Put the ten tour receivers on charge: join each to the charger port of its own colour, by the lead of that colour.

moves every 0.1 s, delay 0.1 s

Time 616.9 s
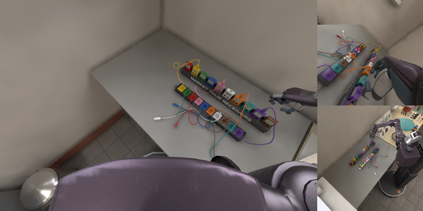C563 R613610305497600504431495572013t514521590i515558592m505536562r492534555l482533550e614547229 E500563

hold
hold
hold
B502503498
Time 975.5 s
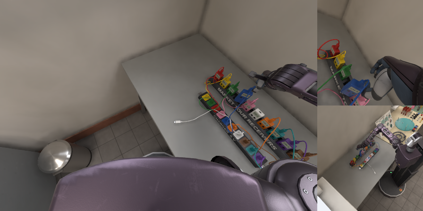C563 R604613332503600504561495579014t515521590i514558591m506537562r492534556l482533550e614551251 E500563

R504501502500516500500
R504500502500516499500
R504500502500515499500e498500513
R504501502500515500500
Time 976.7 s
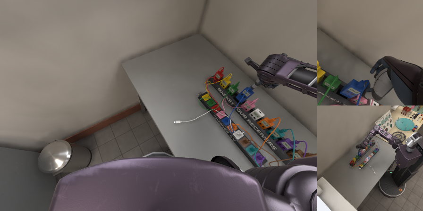C563 R609615334505600503592495539015t514520591i514558591m506537562r492534556l482533550e611550264 E500563

hold
hold
hold
hold
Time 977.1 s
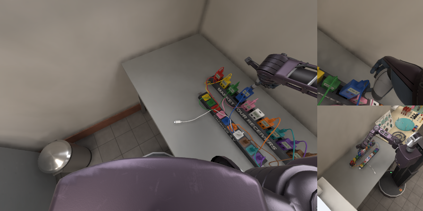C563 R609615334505600503592495538015t514520591i514558591m506537562r492534556l482533550e611550265 E500563

hold
hold
Rt500501499
hold
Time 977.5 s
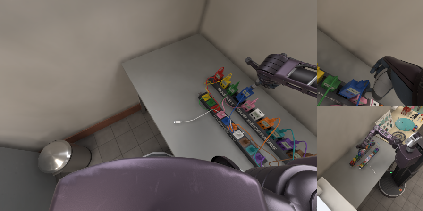C563 R609615334505600503592495538015t514520591i514558591m506537562r492534556l482533550e611550265 E500563

hold
hold
R499501500
R499502500
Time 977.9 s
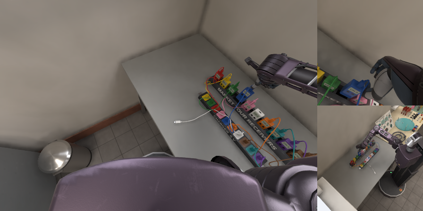C563 R609615334505600503592495538014t514521590i514558591m506537562r492534556l482533550e611550265 E500563

R499503500
R499503500
R499503500e500497502
R499503500
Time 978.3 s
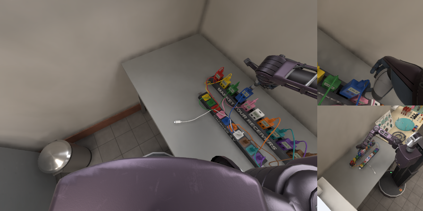C563 R609617334505600502592495538014t514521590i514558591m506537562r492534556l482533550e611550265 E500563

R499503500
R499503500
R499502500
R499501500t501500500
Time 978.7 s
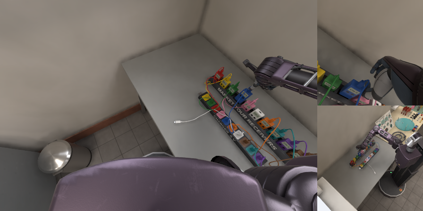C563 R609618334505600503592495538014t514521590i514558591m506537562r492534556l482533550e611550266 E500563

R499501500
hold
hold
Rt499500500
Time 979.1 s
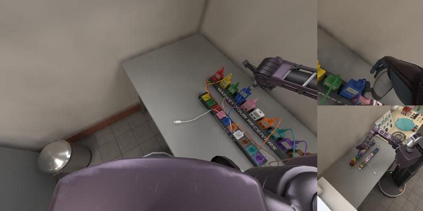C563 R609619334505600503592495538014t515521590i514558591m506537562r492534556l482533550e611550266 E500563

hold
hold
R495501498498499498500
R490503497495498496500e497496510
R485506496493496493500
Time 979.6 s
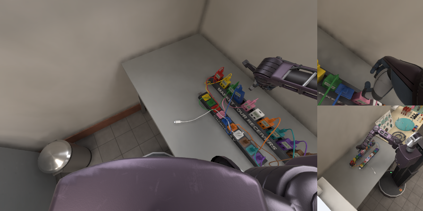C563 R608619334506600501592494539014t514521590i514558591m506537562r492534556l482533550e610550268 E500563

R483506496491495491500
R484508496490494490500
R487507498491495489500e476474540
R488509502492496491500e477484535
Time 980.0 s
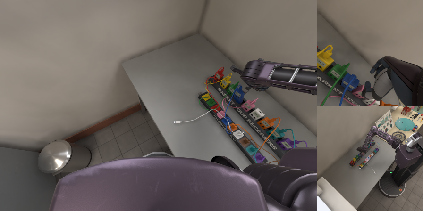C563 R603622332517598491589489545014t514521590i514558591m506537562r492534556l482533550e606545277 E500563

R489509507494497493500e477493532
R490510509496498496500
R491508511
R493505508
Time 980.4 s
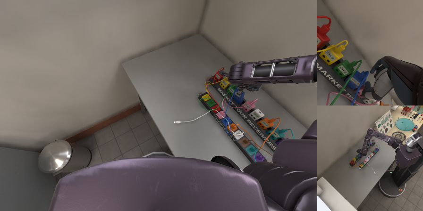C563 R599626335527595484585484550014t514521590i514558591m506537562r492534556l482533550e597542290 E500563

R495502505
R497500502
hold
hold
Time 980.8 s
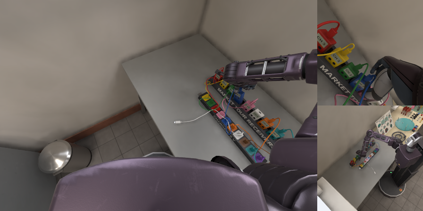C563 R598628337527595484585484550014t514521590i514558591m506537562r492534556l482533550e595543292 E500563

R500500500t501505500i501495500
R500501500
Ri500495500
Rt500502500i500495500
R500499500i500495500
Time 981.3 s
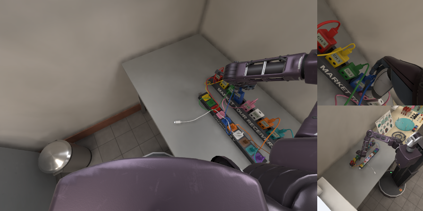C563 R598628337527595484585484550007t515525590i515553591m506537562r492534556l482533550e595543292 E500563

Rt500501500i501495500
Rt500503500i501495500
Rt500503500i501495500
Rt500504500i500495500
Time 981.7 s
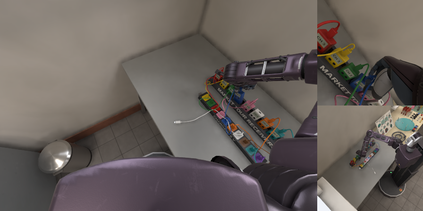C563 R598628337527595484585484551003t515527591i516548592m506537562r492534556l482533550e595543292 E500563

Rt500500499i500499499
Rt501504498i501496498m500500499r500500499l500500499
Rt501508496i502493496m500500497r500500497l500500498
R500498498501500502500t501509496i501492495l501500498
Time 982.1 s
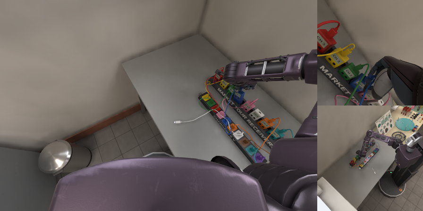C563 R598628337527595484585484550001t515528590i516545592m506537562r492534555l482533550e595543292 E500563

R501497497502500504500m500500497l501500498
R503495496504500507500m500500497r500500498l501500498
R505494495505500509500r500500498
R507494495506500510500m500500497r500500498l500500498e521503471
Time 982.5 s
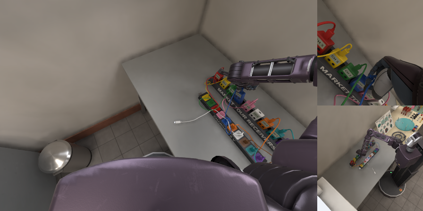C563 R599627336521597487586488550000t514529590i516545592m506537558r492534552l483533547e598543289 E500563

R508494495506500510500e521508469
R508494496506501509500m500500498r500500498l500500498e520510468
R508495495507501509500m500500498r500500498e517510470
R507497495506500508500e515509471
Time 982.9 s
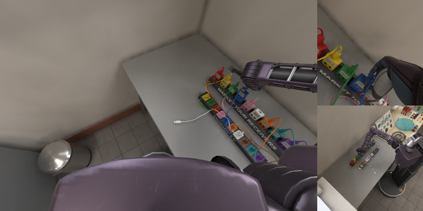C563 R602625335507600495587496549000t514529590i516545592m506537555r492534550l482533545e606544277 E500563

R507496496506500508500m500501498r500501498l500501498e511507476
R505497497505500506500e508505482
R503498499504500504500e505503487
R501499499502500503500
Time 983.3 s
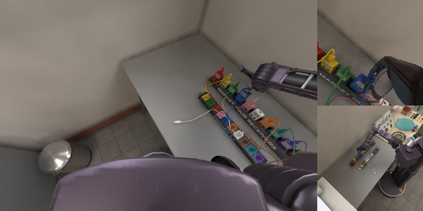C563 R605624334498600503587501549000t514529590i516545592m506538553r492534548l482534543e610547268 E500563

Rr499501499l500501500
hold
hold
R499499501
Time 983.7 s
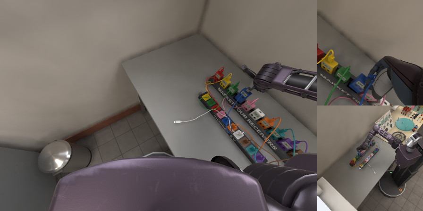C563 R605623334496600504587502549000t514529590i516545592m506538553r491535547l482535543e611547266 E500563

hold
R498500501
R498500501
R498501501
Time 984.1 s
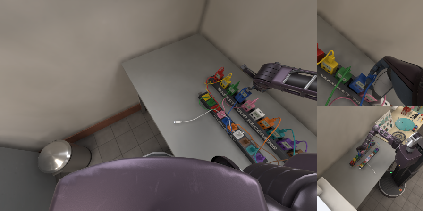C563 R605624335496600504587502549000t514529590i516545592m506538553r491535547l482535543e611547267 E500563

R499502500
R499503499
R499503499
R499503499
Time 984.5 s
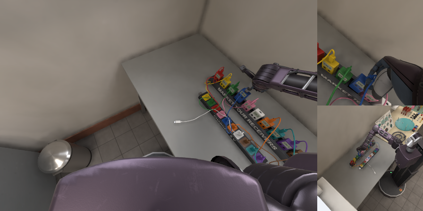C563 R605625335496600504587502549000t514529590i516545592m506538553r491535547l482535543e610547267 E500563

R499502499
R499501499
R499500500
hold
